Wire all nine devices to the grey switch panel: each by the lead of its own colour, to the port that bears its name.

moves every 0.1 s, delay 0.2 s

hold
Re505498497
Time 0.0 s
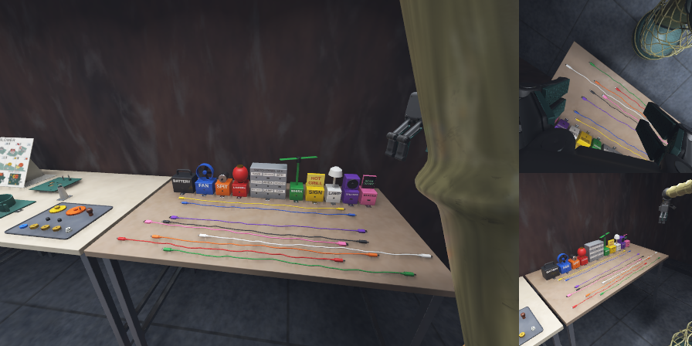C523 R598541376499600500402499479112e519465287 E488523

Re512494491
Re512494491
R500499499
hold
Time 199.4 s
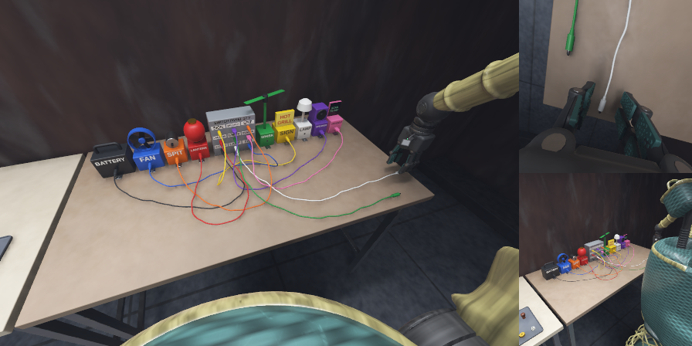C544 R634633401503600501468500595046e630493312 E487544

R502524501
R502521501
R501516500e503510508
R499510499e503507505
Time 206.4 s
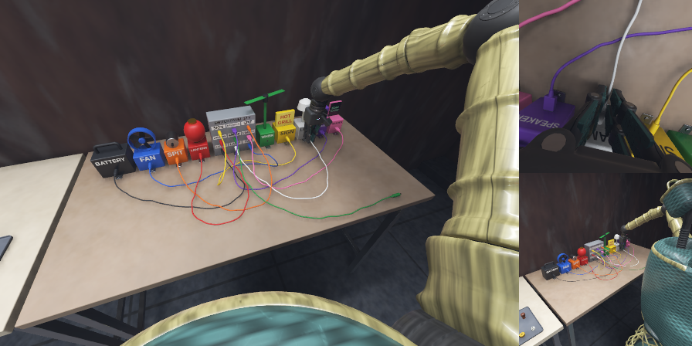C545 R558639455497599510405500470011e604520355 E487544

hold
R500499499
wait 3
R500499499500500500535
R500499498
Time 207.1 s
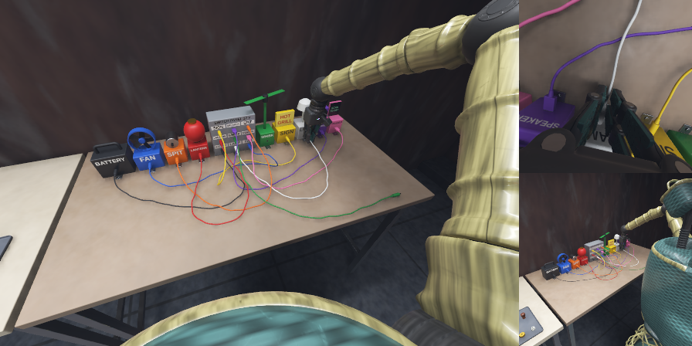C545 R558639455497599510404500470011e604520356 E487544

R500498498500499500500
hold
R500497498
R502489492
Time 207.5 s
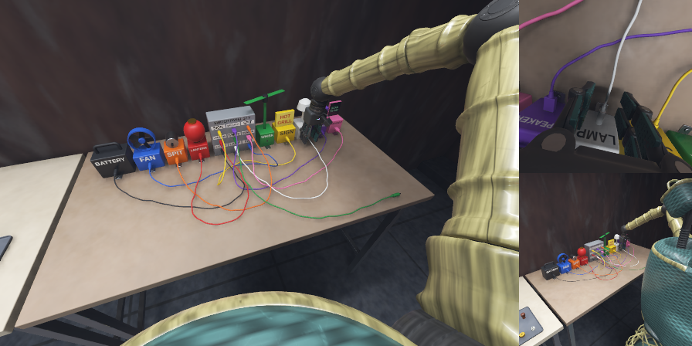C545 R558639455497599510405500470046e604520356 E487544

R504481484500501500500
R507480474500506500500
R510483468499512500500e511475478
R513488466499516500500e510476477
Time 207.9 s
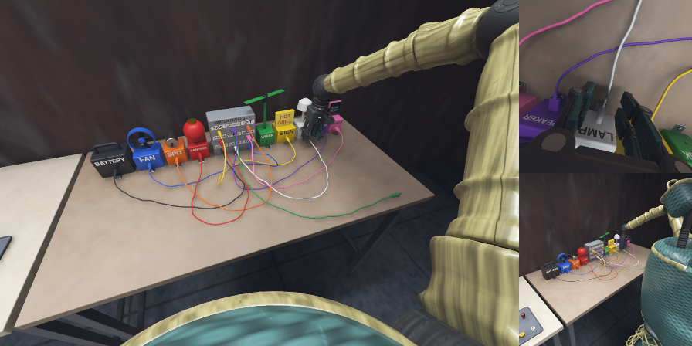C545 R560635451497599510405500470046e606516352 E487544

R515493465499518500500e507476477
R517496466498518499500e505478479
R519496467498518499500
R522498468498518500500
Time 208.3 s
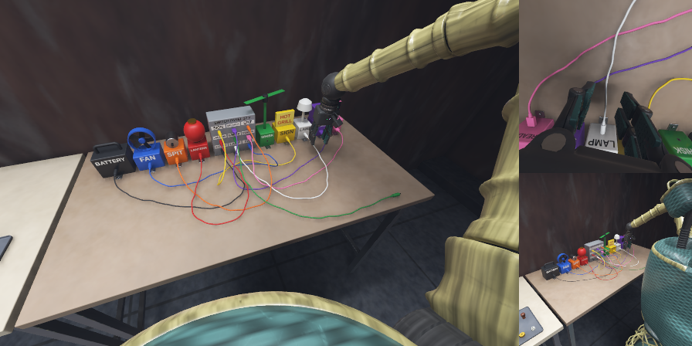C545 R565630437499599510400499492046e610505342 E487544

R523500469499518500500
R523501470499519500500e505485481
R524501470498519500500
R525501471498518500500
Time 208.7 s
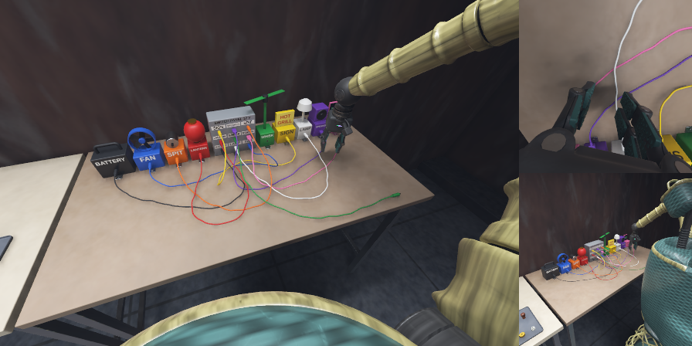C544 R574629423501600509402499519046e612496333 E487544

R525501471499518500500
R524502471499518500500e502487482
R524502470499518500500e503488483
R525502471499518500500e502488483
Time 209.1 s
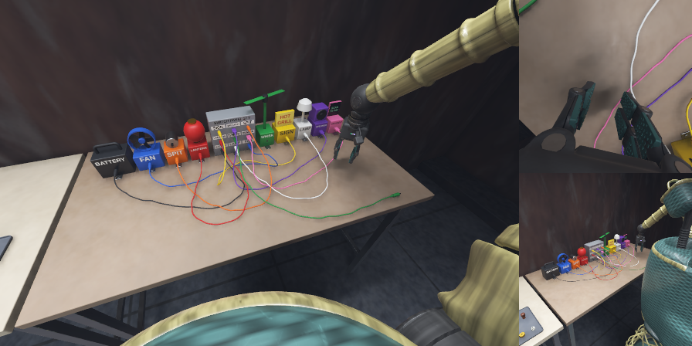C545 R585630410503600507411499546046e614490324 E487544

R525501471498518500500e501488483
R524501471498518500500e500489483
R524501471499518500500e500489484
R525502471499518500500e500489484
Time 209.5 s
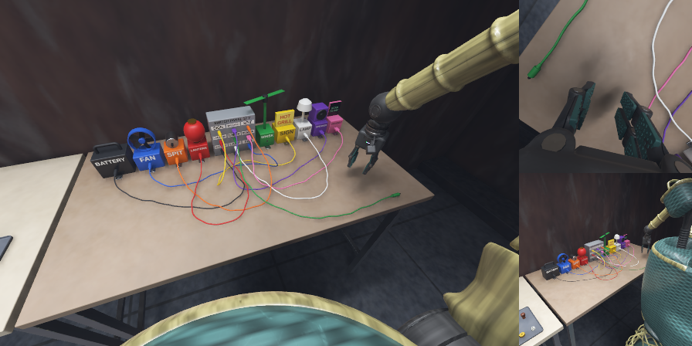C545 R596631397503600505427499568046e616485316 E487544

R524502470499518500500e500490484
R524502471499518500500
R524502471499518501500
R523501472500514501500
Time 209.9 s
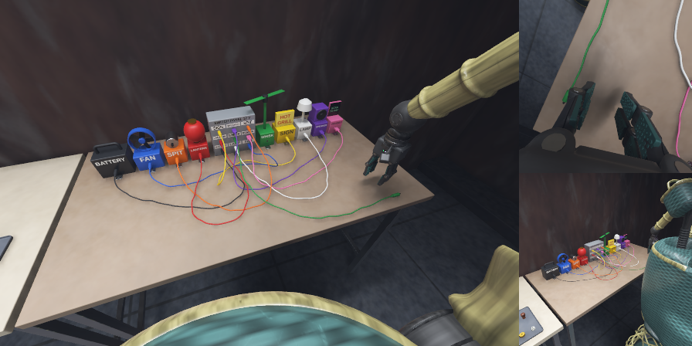C544 R607632384503600503448500586046e616480308 E487544

R520501476500510500500
R511500486
hold
R500500501
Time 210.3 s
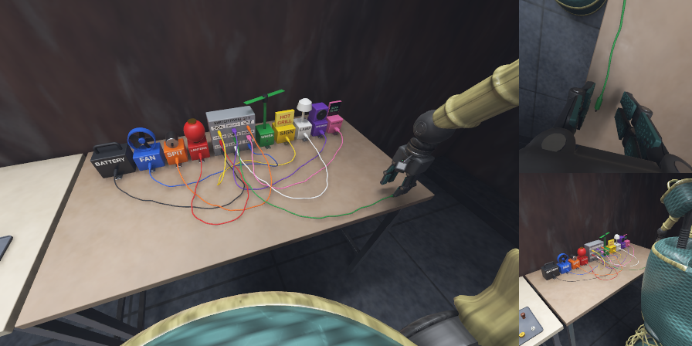C544 R617633372502600502468499595046e617477302 E487544

hold
hold
R499501500500500500478
R499510501500501500500e501505509
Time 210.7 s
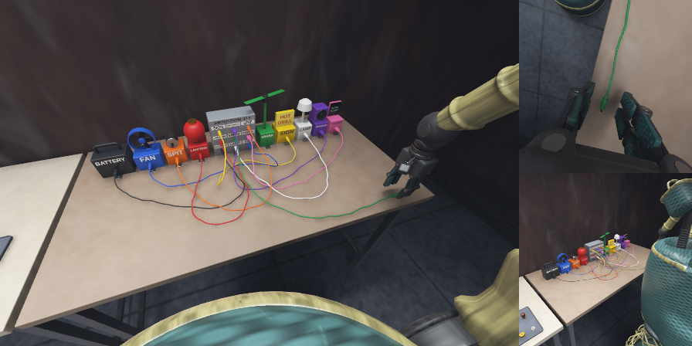C545 R618633371503600501469499595046e617477301 E487544

R499519502500502500500e500510518
R500523503499502500500e499511521
R499521502e499511520
R499516500e499508515
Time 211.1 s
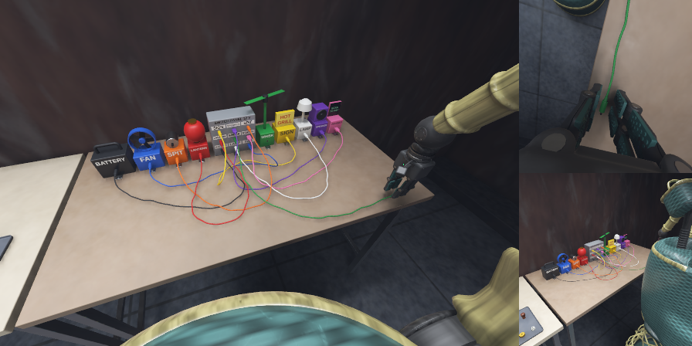C544 R618638372503600501470500596024e617479305 E487544

R499511500e499505510
R499505500e500503504
Re500500501
R500501499
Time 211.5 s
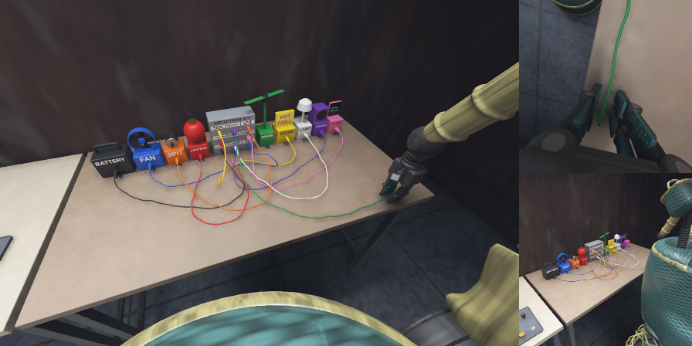C544 R617645372503600501471500596024e617483312 E487544

hold
R500501499500500499490
R500501499500500499490
R500501499500500500490
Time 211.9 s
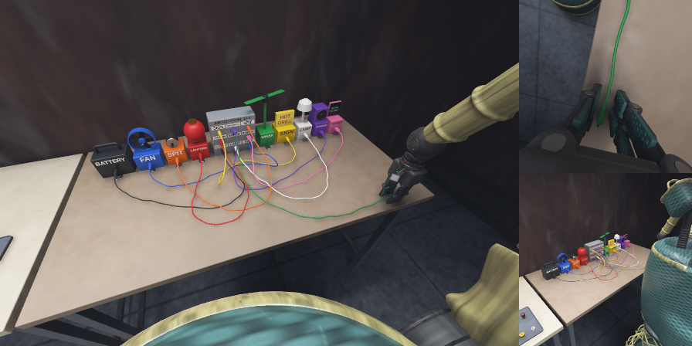C544 R617645372502600501471500596024e617483312 E487544

R500500500500500500486
hold
hold
R498498500
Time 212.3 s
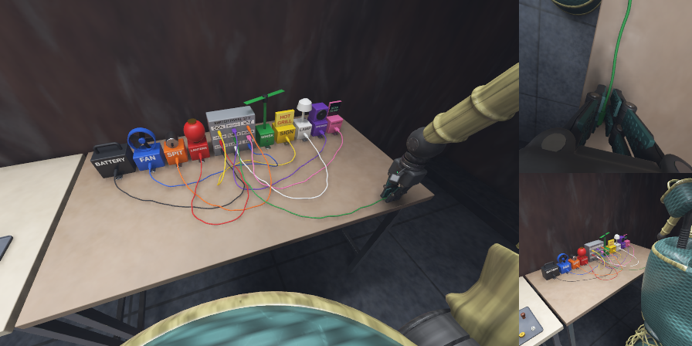C544 R617645372503600501471500596011e616483313 E487544

R494488503500497500500e501495492
R489477508500493500500e501492485
R483472512500488500500e501492484
R478473516500484500500e503495487
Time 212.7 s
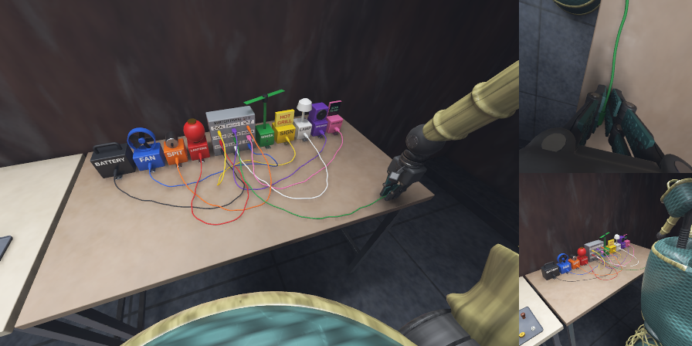C545 R616642373503600501468500595011e616482311 E487544

R476476518500483500500e504497491
R475478519500482500500e504499495
R473479519500482500500e504501497
R472480519500482500500e504502499
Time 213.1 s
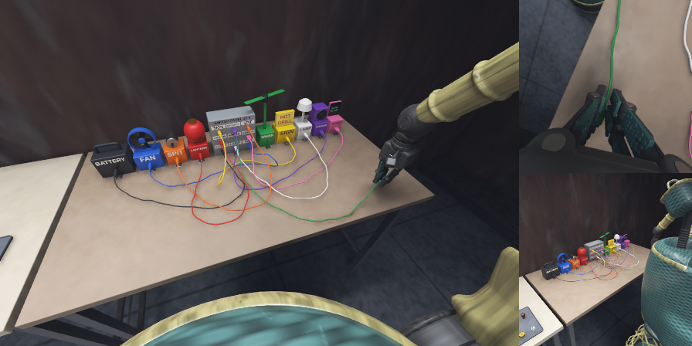C545 R607631380503600502447500585011e617479306 E487544

R471483518500482501500
R470485518500482501500
R468489517500482501500
R465492517500482500500
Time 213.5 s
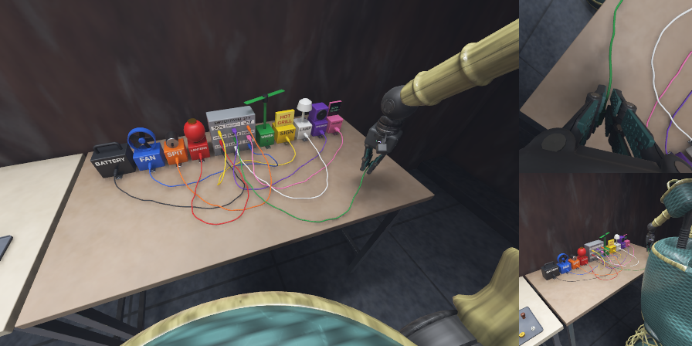C544 R594623389502600502426500567011e618480306 E487544

R465496516500483500500e496507516
R464498515500483501500e497509517
R464500513500482501500e495509518
R464502513501482501500e493509519
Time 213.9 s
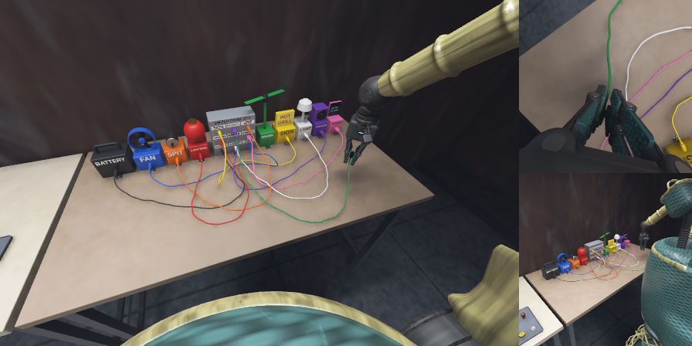C544 R580620396502600502411501545011e616482312 E487544

R463504512501482500500e492509521
R463505511500482500500e490510522
R464507511500482501500
R464508510500482501500
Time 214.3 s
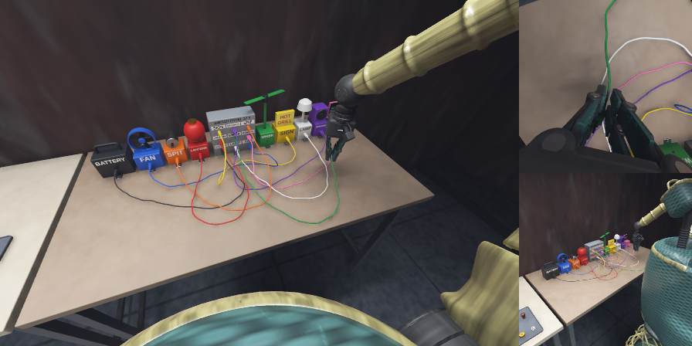C544 R564621402501600503402501519011e612486320 E487544

R464508510500483501500
R464509511500483500500e487513523
R465510512501482500500
R465511512501483501500
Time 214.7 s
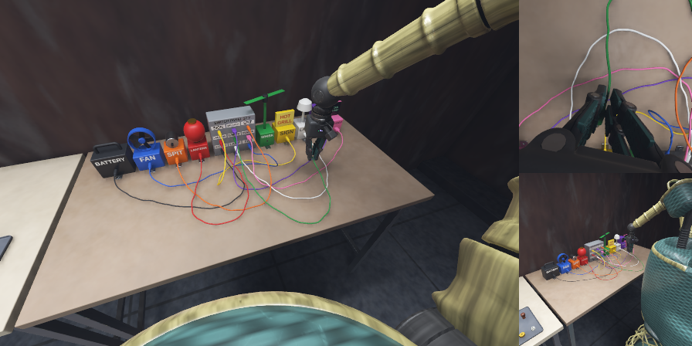C544 R548624407500600502400500492011e606490331 E487544

R463512515500488501500
R460515519500493501500
R462518524e469517528
R467519526e471519527
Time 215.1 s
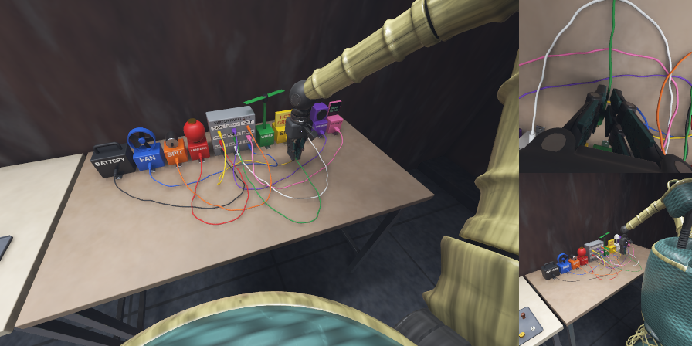C544 R532629413500600502404500471011e597496341 E487544

R477518524e478519522
R486515521e484517517
R494509513e493510509
Re498503503
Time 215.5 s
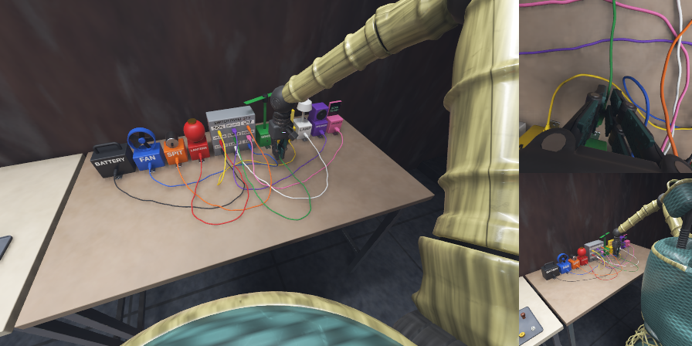C545 R520637424499600502405500469011e585504353 E487544

hold
hold
hold
R493499514
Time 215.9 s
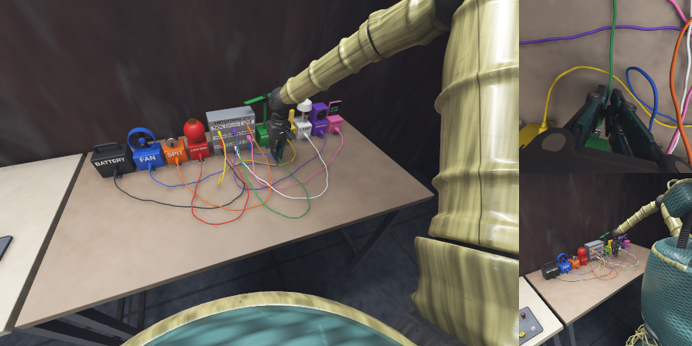C544 R519639426499600503405500469011e583507356 E487544

R486499528
R486500529
R492501521501500499500e492511509
R496499513e496507505
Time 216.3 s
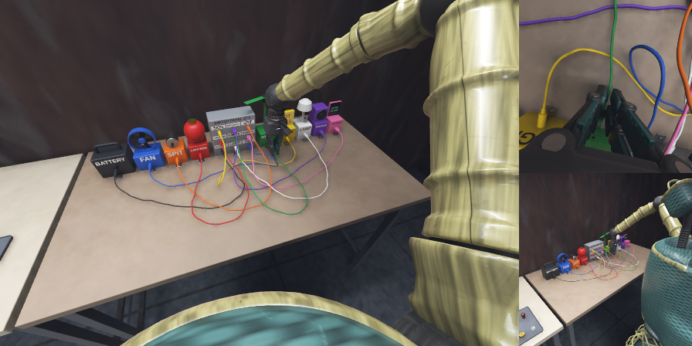C545 R515639434499600502405500469011e580509358 E487544

R497499508
R497500507503500501500
R497500507505500502500
R497499508506499502500
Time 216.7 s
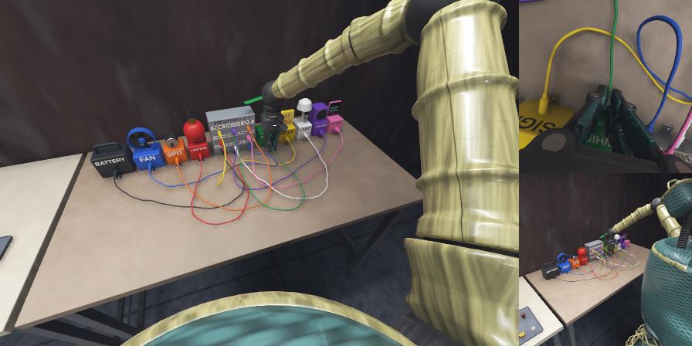C545 R514639439500600503405501470011e577513361 E487544

R496499510505500502500
R496498508
hold
hold
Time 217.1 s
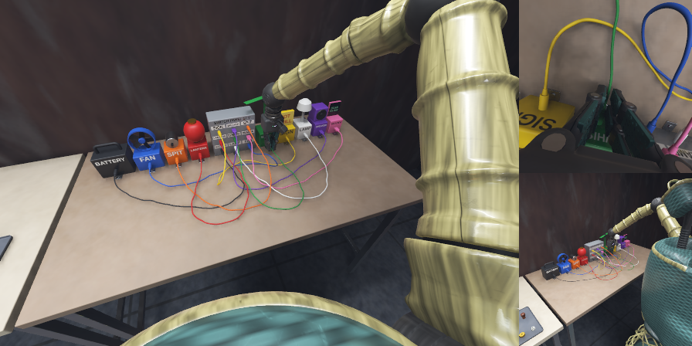C544 R513639441498600508405500470011e576513361 E487544

R498499502
R500499498
R500499497502499501500
R500498497
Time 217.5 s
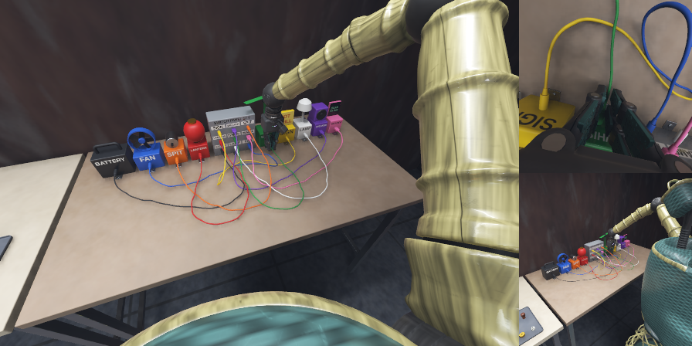C544 R513639441497600509405500470011e576512361 E487544

hold
hold
R499499499500500500500
hold
R500499499
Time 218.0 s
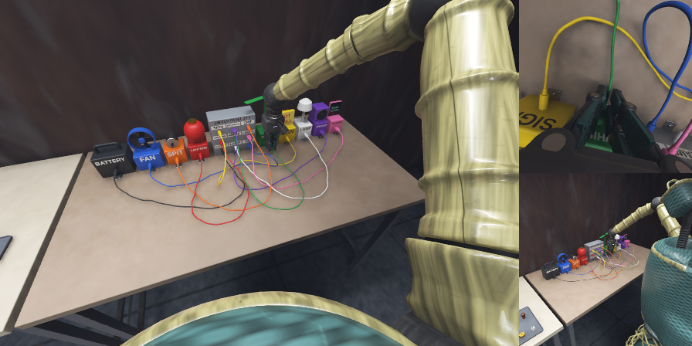C545 R513639440497599510405500470011e577511360 E487544

hold
R500499500
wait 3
R500499499500500500535
hold
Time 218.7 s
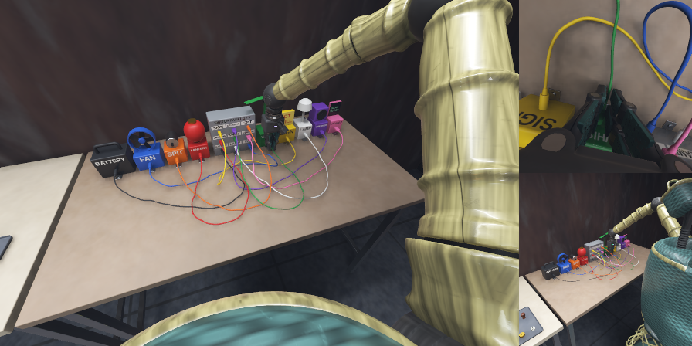C545 R513639441497599510405500469011e577512360 E487544

R499499498
R499499498
R500497498
R502490493
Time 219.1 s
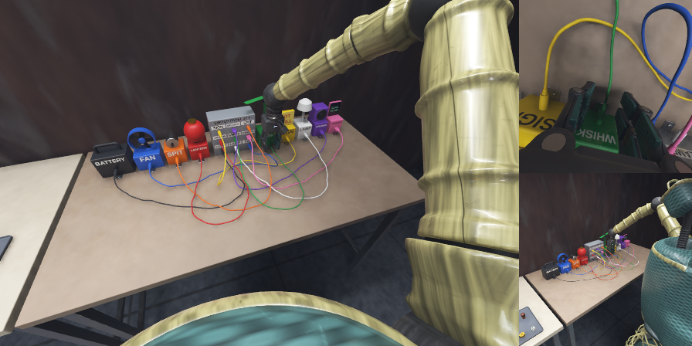C544 R513639440497599510405500469046e577511360 E487544

R504481485
R505474474499500500500
R506472465498500499500e516474477
R507473459498500499500e518474475
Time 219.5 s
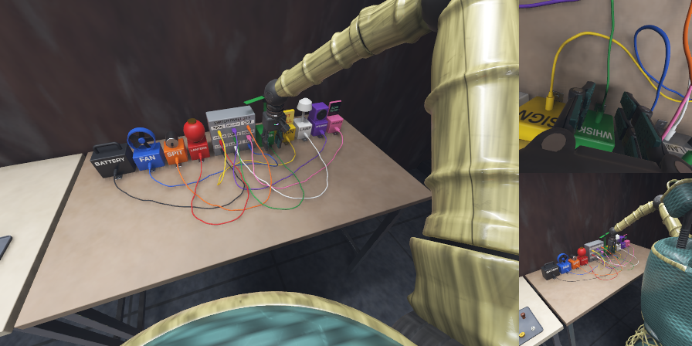C545 R514633435497599510405500470046e579507357 E487544

R508474456497500499500
R509474455
R508475454497500499500e518476470
R508476455e519479471
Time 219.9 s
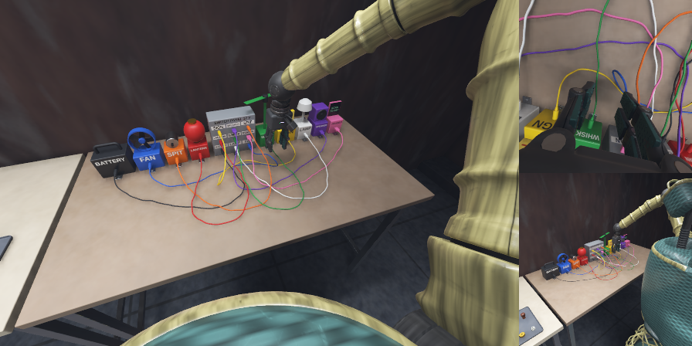C545 R518622418498600507405500469046e586495346 E487544

R508478459497500499500e517481472
R506482465e513485476
R504486473
R502492486
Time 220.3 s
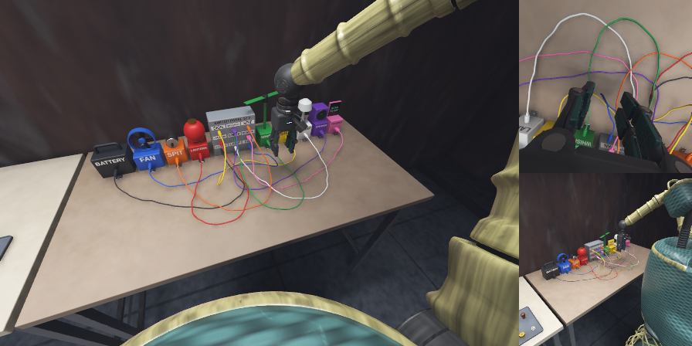C544 R521612399499600505405500469046e593485333 E487544

hold
R500501500
R500500500499500500500
hold
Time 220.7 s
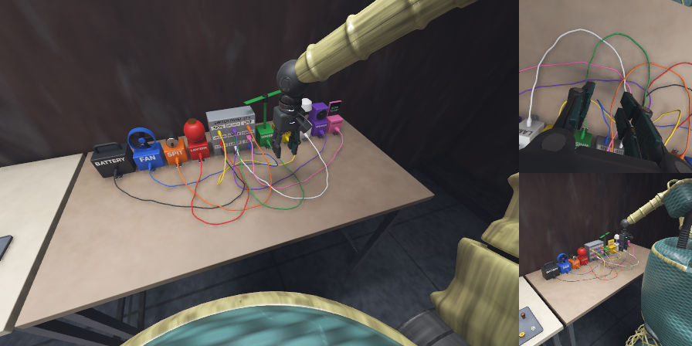C545 R522609394499600504405500469046e596482327 E487544

hold
hold
R499500500
hold
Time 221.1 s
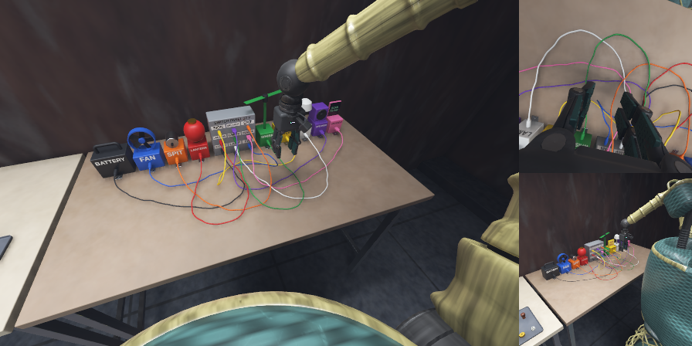C544 R522609394499600503405500469046e596482327 E487544

hold
hold
hold
hold
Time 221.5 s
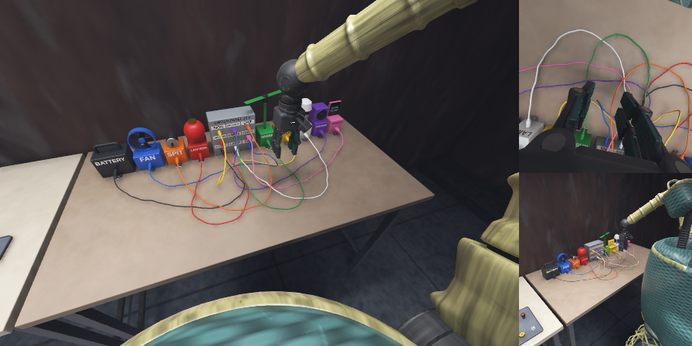C544 R522609394499600503405500469046e596482327 E487544

hold
hold
hold
hold
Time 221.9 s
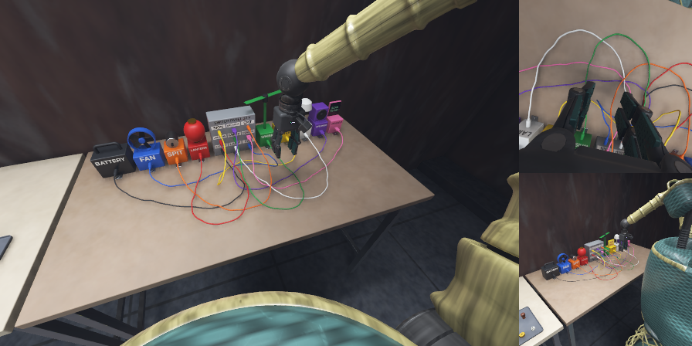C544 R522609394499600503405500469046e596482327 E487544

done
